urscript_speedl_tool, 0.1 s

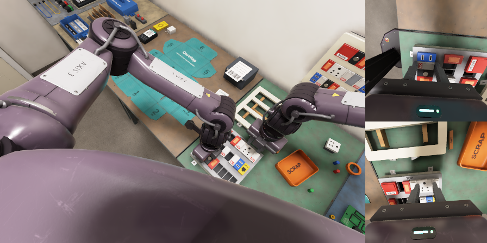R 269 623 218, -1 100 0, 69 1 -73, 33. L 87 658 196, 0 100 1, 73 0 68, 44. Base. Camera 713, 0 89 46, 100 0 0

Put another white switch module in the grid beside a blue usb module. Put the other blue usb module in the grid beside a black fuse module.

speedl(in_tool([0.000, 0.000, 0.000, 0.00, 0.00, 0.00]), a=5) # right
rq_move(178) # right
speedl(in_tool([0.000, 0.000, 0.000, 0.00, 0.00, 0.00]), a=5) # left
rq_move(126) # left
set_base([0.000, 0.000, 0.00])
